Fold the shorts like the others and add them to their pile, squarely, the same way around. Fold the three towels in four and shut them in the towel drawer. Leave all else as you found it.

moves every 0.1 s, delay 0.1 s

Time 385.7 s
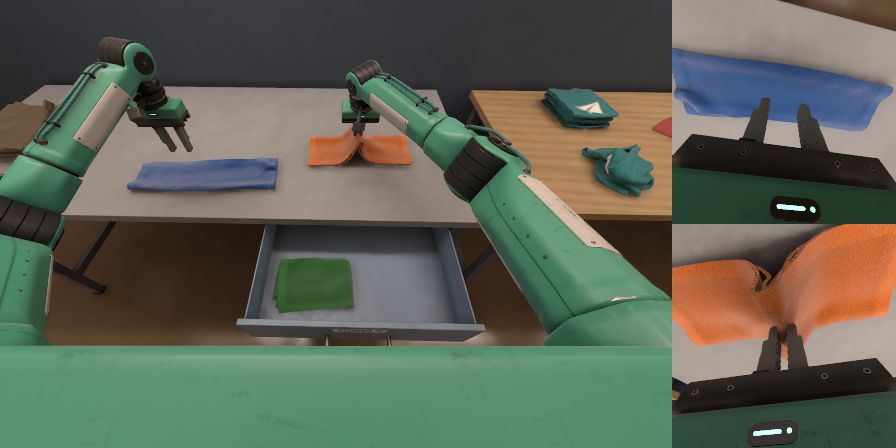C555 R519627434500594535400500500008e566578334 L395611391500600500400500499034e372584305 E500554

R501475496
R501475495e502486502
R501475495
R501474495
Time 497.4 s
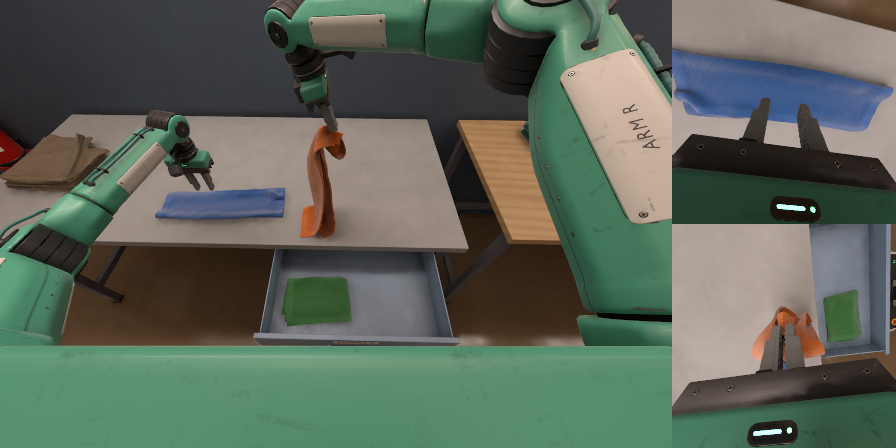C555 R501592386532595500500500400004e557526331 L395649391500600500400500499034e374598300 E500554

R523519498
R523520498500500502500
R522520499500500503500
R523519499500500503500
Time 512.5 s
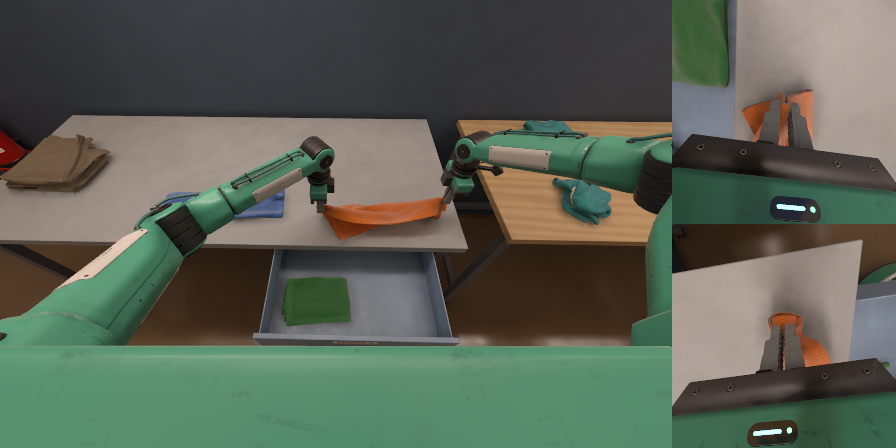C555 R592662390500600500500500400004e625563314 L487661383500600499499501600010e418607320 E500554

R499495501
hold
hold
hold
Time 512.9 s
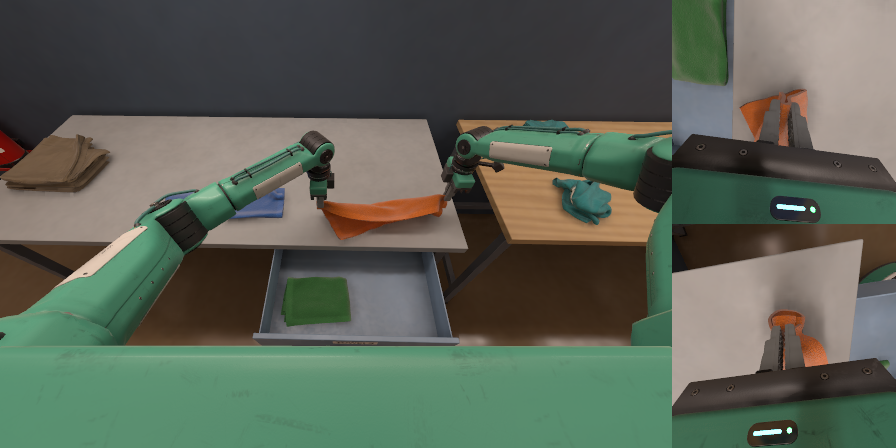C555 R592660391500600500500500400004e625562314 L487659384500600499499501600010e419605321 E500554

hold
R498498499 L498499498
R497498499
hold
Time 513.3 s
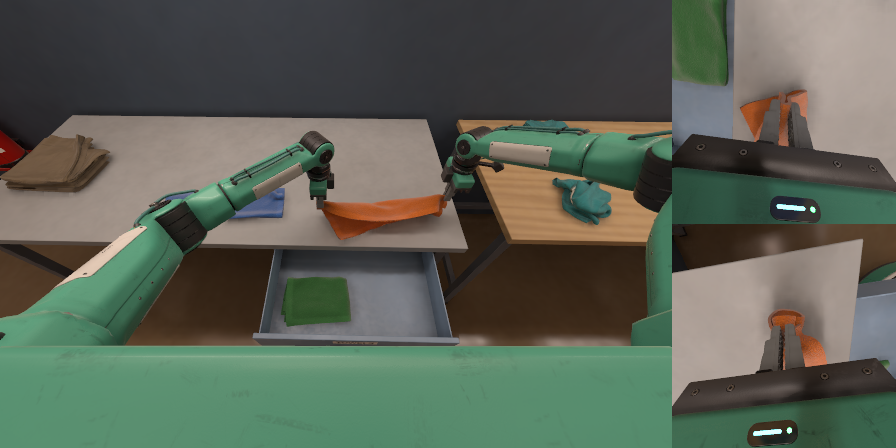C555 R592660391500600500500500400004e625562314 L487659384500600499499501600010e418605321 E500554

hold
hold
hold
hold
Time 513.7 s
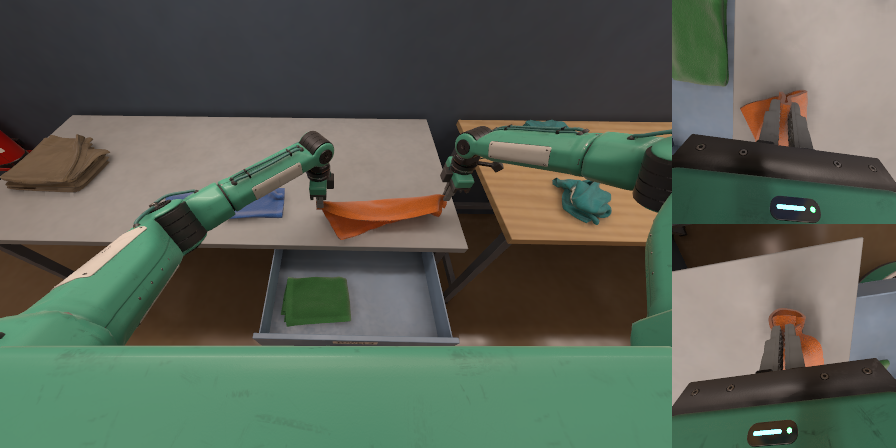C555 R592660391500600500500500400004e625562314 L487659384500600499499501600010e418605321 E500554

hold
R499487499 L499488501
R499476500 L499476504
R499470500 L500471505
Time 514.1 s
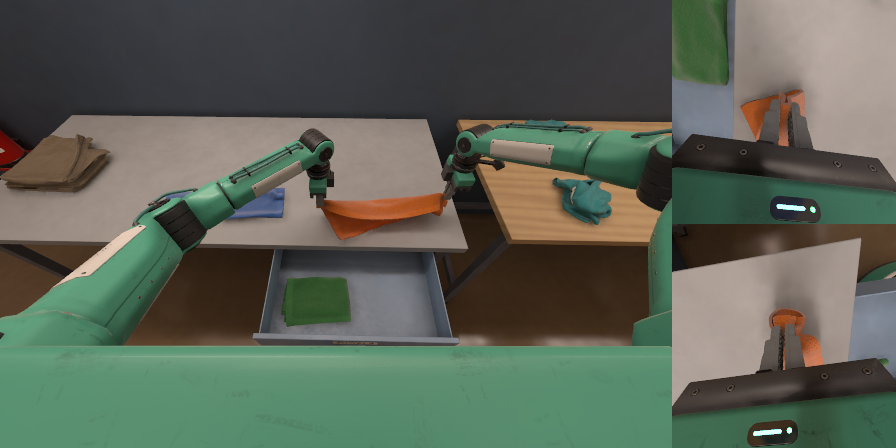C555 R592657391500600500500500400004e625561314 L487656384500600499499501600010e418605321 E500554

R499471499e501487500 L500472505
R499470500e500486500 L500472506501500500500
R499471500e500488500 L499472505e502491504
R499471500e500489499 L499472505e503485508
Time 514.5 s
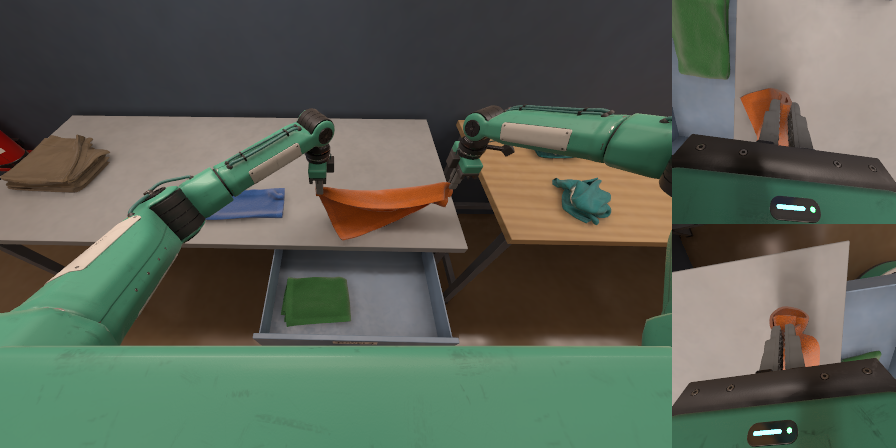C555 R592643392500600500500500400004e628554312 L487643387500600500499500600010e419599324 E500554

R499473500e499489500 L499474504500501500500
R499482500e498493501 L499482503
Re498501501
hold
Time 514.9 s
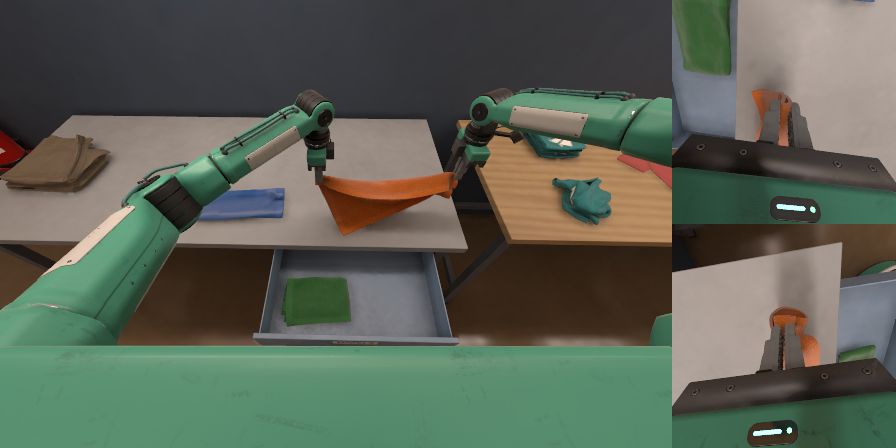C555 R592636392500600500500500400004e628550312 L487636389500600500500500600010e419594327 E500554

hold
hold
hold
hold
hold
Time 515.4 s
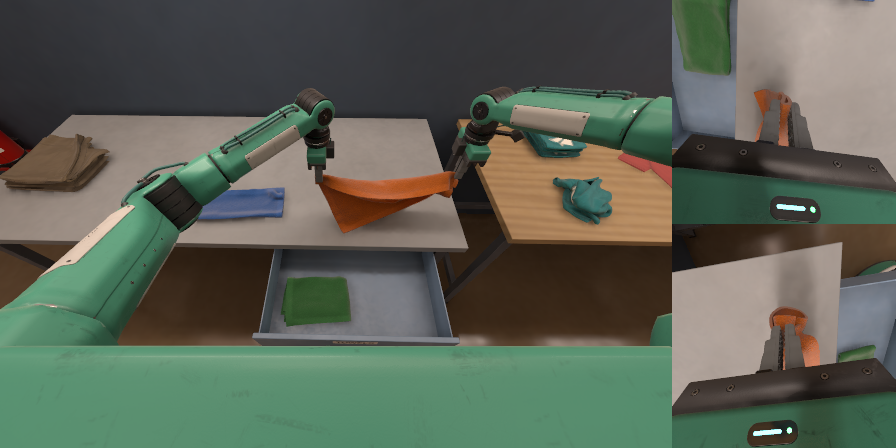C555 R592636392500600500500500400004e629550311 L487635389500600500500500600010e419594327 E500554

hold
R499498499500500500509
hold
R499498499500500500509
hold
R499499499500500500509
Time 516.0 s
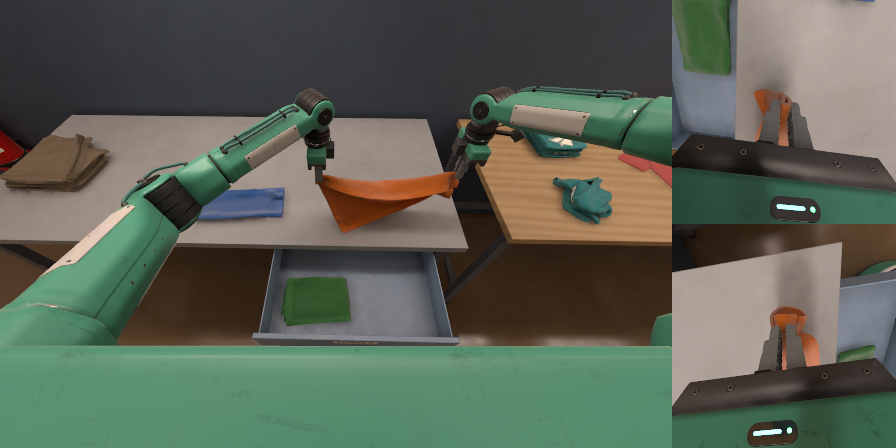C555 R592636392500600500500500400006e628550311 L487635389500600500500500600010e419594327 E500554

hold
hold
hold
R499498498
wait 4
R499499499500500500509
hold
hold
R499494499
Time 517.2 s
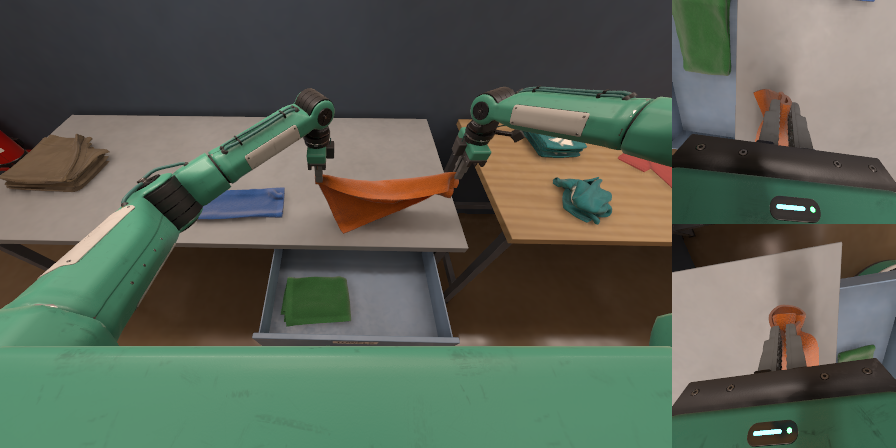C555 R592636392500600500500500400006e628550311 L487635389500600500500500600010e419594327 E500554

R499474499
R499461499
R499499498e497500502
R499540497e491517510
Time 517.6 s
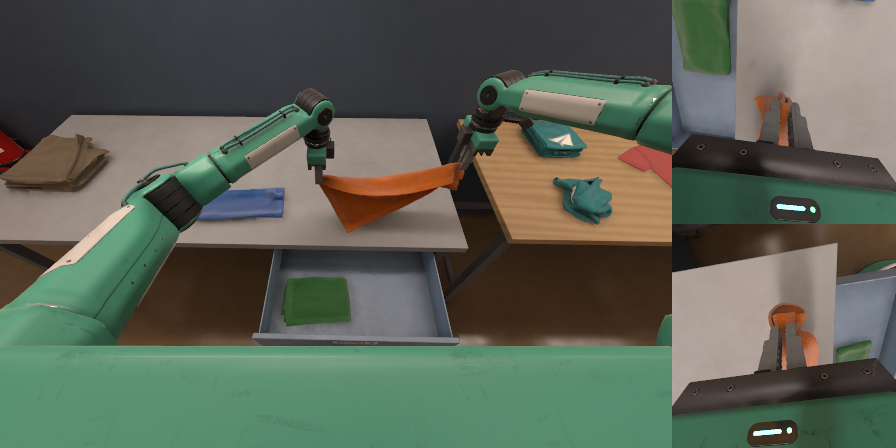C555 R592626392500600500500501400006e630547310 L487635389500600500500500600010e419594327 E500554

R499513499e495507505
R499463501e501485497
R498476498
R499521496
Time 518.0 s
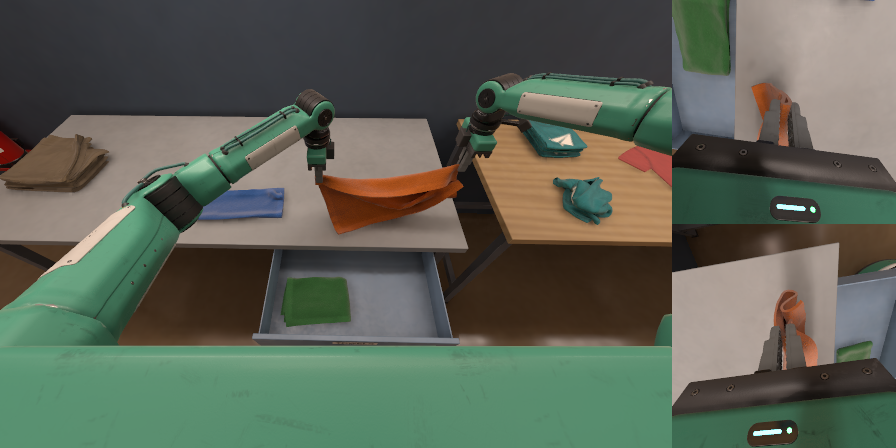C555 R592627392499600501500501400006e629547310 L487636389500600500500500600010e419594326 E500554

R500532497
R500514500
hold
hold
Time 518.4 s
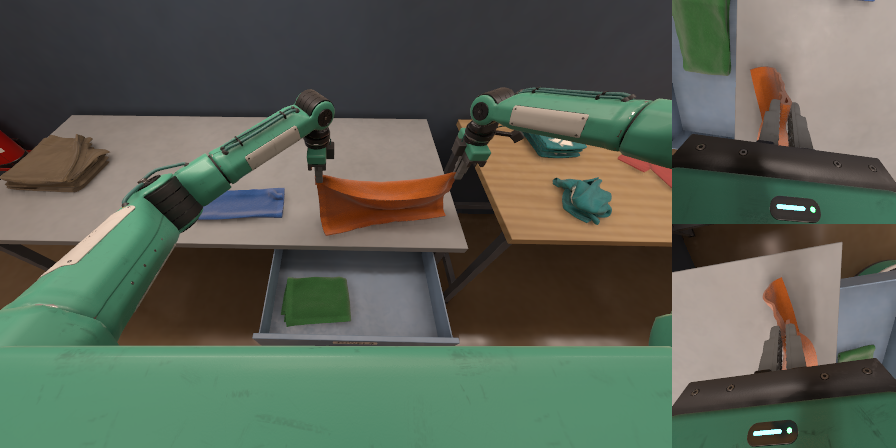C555 R592636392500600500500500400006e629551311 L487636389500600500500500600010e419594326 E500554

hold
R499498499
hold
hold
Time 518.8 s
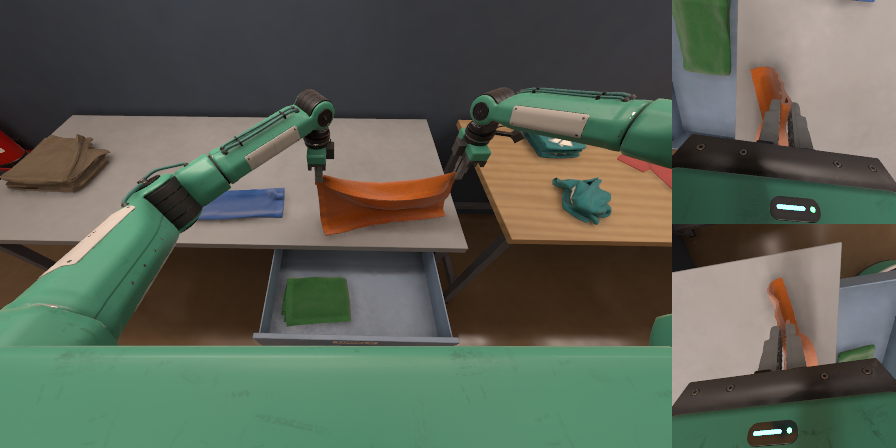C555 R592636392500600500500500400006e629551311 L487636389500600500500500600010e419594327 E500554

hold
hold
hold
hold
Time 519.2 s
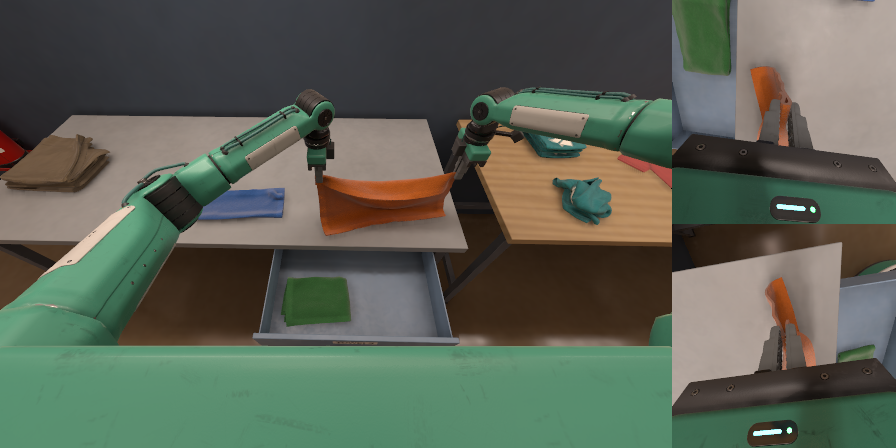C555 R592636392500600500500500400006e629551311 L487636389500600500500500600010e419594326 E500554

hold
hold
hold
hold
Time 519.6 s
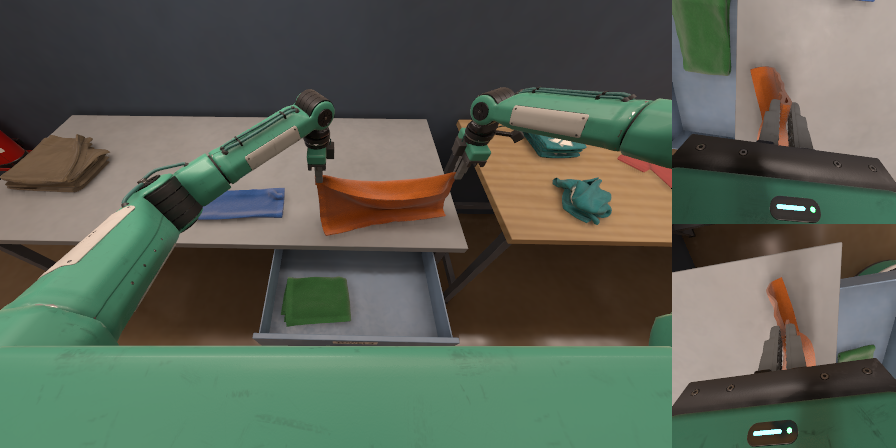C555 R592636392500600500500500400006e629551311 L487636389500600500500500600010e419594326 E500554

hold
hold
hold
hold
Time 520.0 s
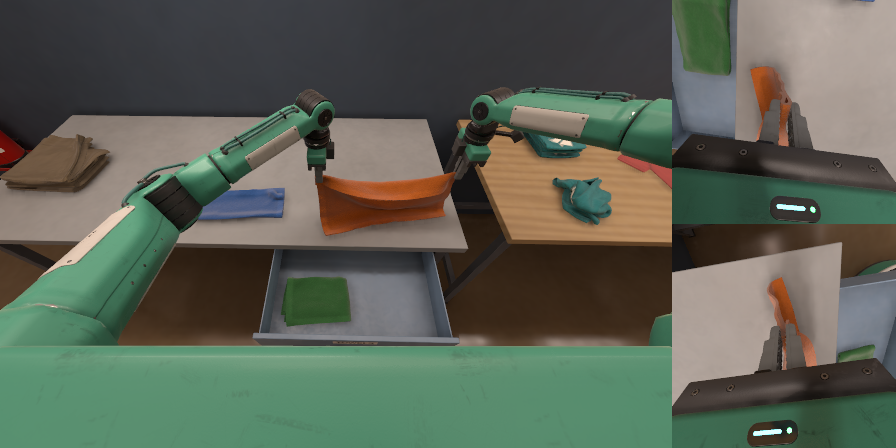C555 R592636392500600500500500400006e629551311 L487636389500600500500500600010e419594326 E500554

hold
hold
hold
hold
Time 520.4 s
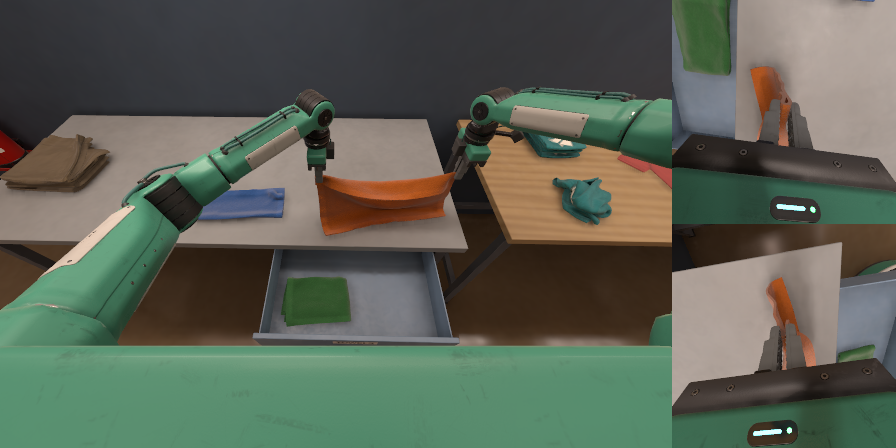C555 R592636392500600500500500400006e629551311 L487636389500600500500500600010e419594326 E500554

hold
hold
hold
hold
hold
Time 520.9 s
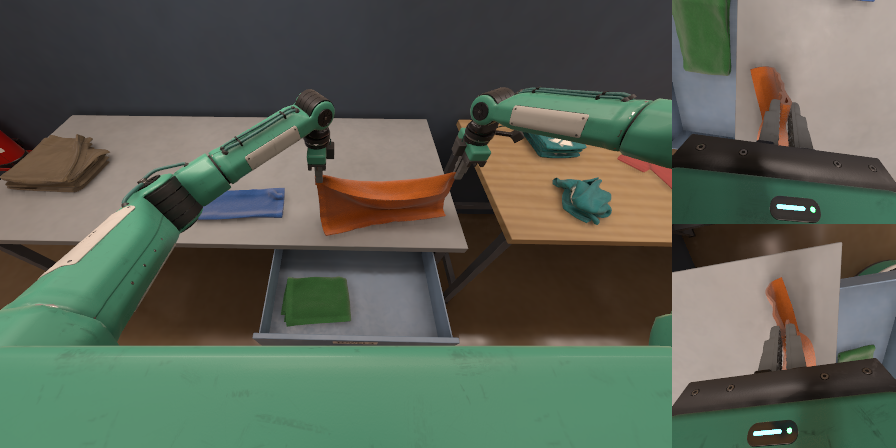C555 R592636392500600500500500400006e629551311 L487636389500600500500500600010e419594326 E500554

R499499498500500500490
hold
hold
R499498499
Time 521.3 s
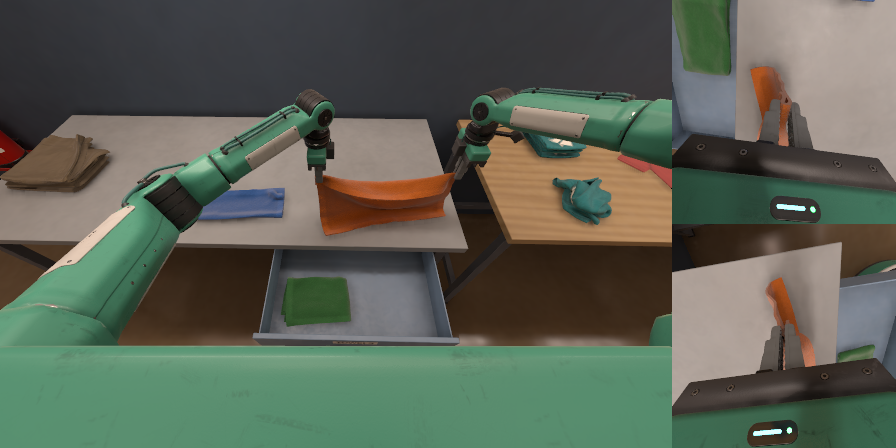C555 R592636392500600500500500400004e629551311 L487636389500600500500500600010e419594326 E500554

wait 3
R500489492 L497486494
R501479485 L495474488
R501475480e511487488 L493469484
R500478478e510487488 L494473483e489487502
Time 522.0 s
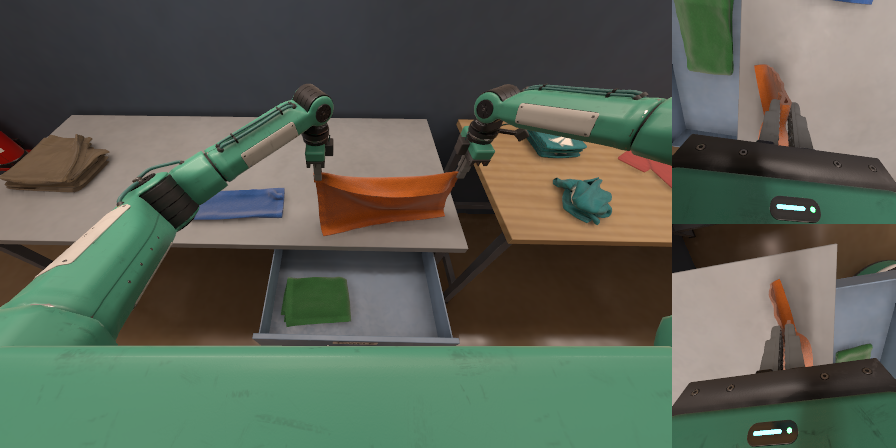C555 R592631388500600500500500400004e633547307 L486629386500600500500500600010e415592326 E500554

R500482479 L495479483e487482503
R500486479500500499500 L497484481e486481503
R500491476 L498490478499499500500e486485501
R499493473 L498493475e486485500
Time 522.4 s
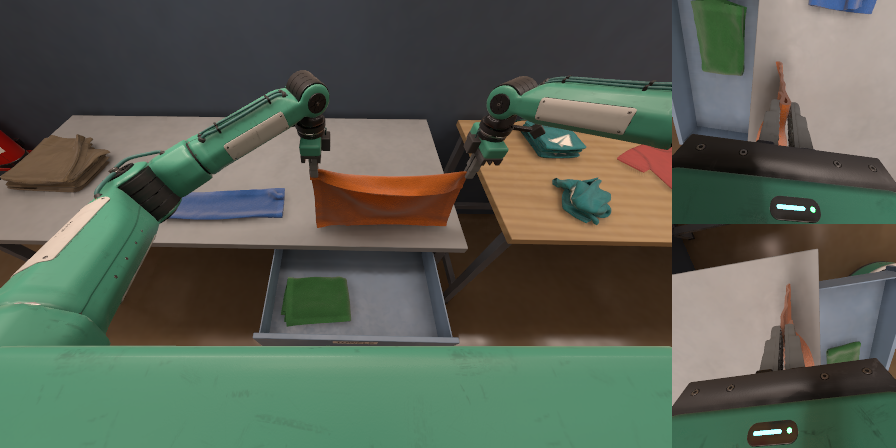C555 R593625381500600500500500400004e637544302 L485622380500600501500499600010e410586327 E500554

R500494470 L498495471e486487499
R499494468 L499495468e487494497
R499496468 L499496467e489497497
R499496469 L499497468e488490498
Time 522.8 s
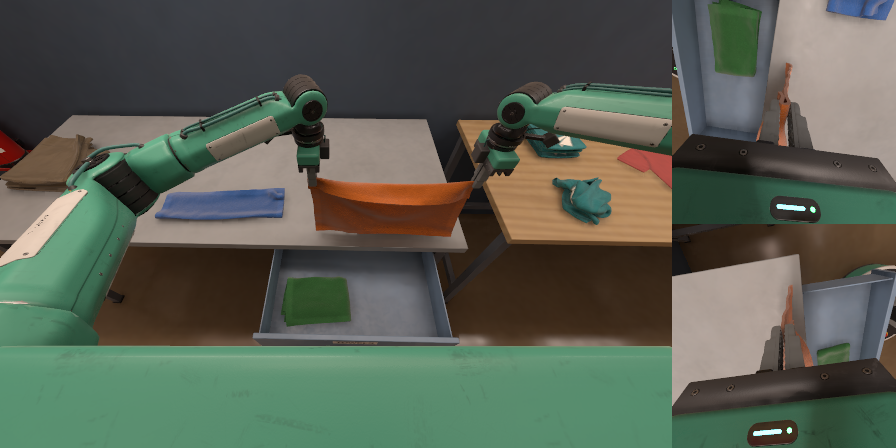C555 R593622367501600501500501400004e645543292 L485619367500600501499499600010e402581326 E500554

R499497471 L499497470e490491498
R499498473 L499499473
R499504476 L499505476
R499511479 L499512479
